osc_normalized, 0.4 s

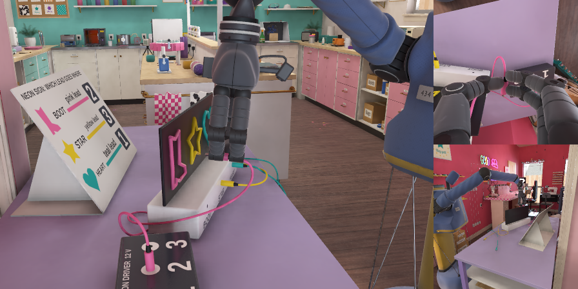R 911 161 179, 13 4 -99, 54 83 10, 2, tips 0 -15 159, 15 8 160, -15 11 160. Base. Camera 1203 696 391, -43 -85 -30, -89 46 -1

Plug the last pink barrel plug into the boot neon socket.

[-0.343, -0.215, -0.385, -0.027, 0.167, -0.127, 1.00, 0.000, 0.000, 0.000, 0.000, 0.000, 0.000, 0.000, 0.000, 0.000, 0.000, 0.000, 0.000]
